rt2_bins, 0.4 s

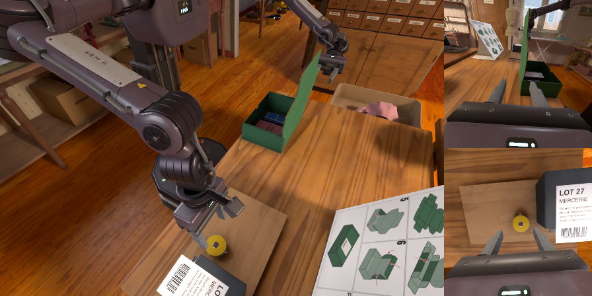R 510 -493 847, 17 -1 -98, -1 -100 0, 66. L 569 208 888, -1 -98 -18, -100 1 0, 51. Base. Camera 655 -658 1324, -38 58 -72, 86 51 -4

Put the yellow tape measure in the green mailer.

0 134 124 92 128 128 128 102 128 128 128 128 128 128 138 128 128 128
